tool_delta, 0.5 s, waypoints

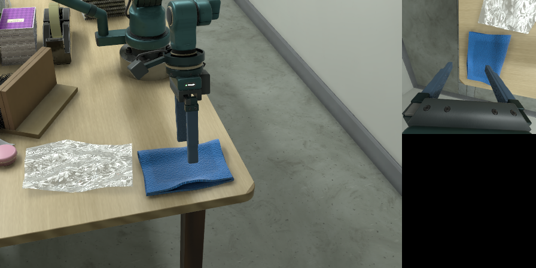R -5 551 690, 5 97 -22, -24 23 94, 80. Camera 641, 2 61 80, 100 -4 0

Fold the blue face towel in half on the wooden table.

R500501465501500500500
